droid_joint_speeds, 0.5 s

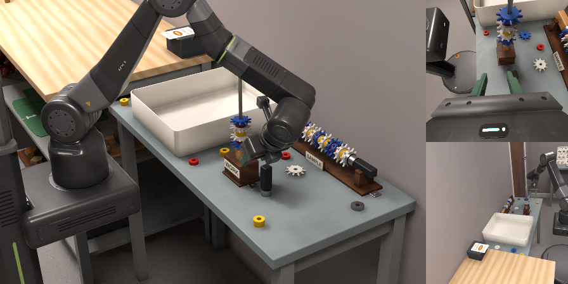R joints 45 48 75 29 88 38, 413 -281 132, 3 66 -75, 100 -5 0, 44. Torso joints 422. Base. Camera -380 -1478 979, 43 76 -49, 86 -51 -4

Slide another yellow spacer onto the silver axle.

[0.23, 0.33, -0.21, -0.12, -0.03, -0.20, 0.60, 0.000, 0.000, 0.000, 0.000]
